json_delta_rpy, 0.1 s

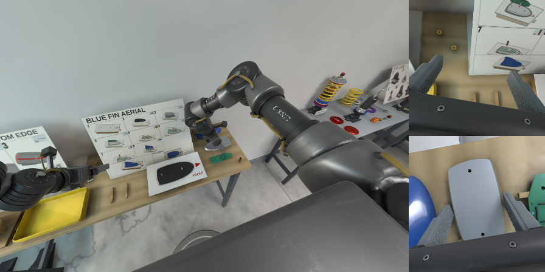R 562 -263 22, 5 -48 -87, -99 -10 0, 75. L 512 307 146, 65 -14 -74, -21 -98 0, 97. Base. Camera 124 -25 629, 63 -22 -75, -32 -95 0

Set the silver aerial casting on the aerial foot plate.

{"right": {"position": {"x": -0.1, "y": -0.1, "z": 6.0}, "rotation": {"roll": 0.4, "pitch": -0.1, "yaw": 1.0}, "grip": 0.65}}
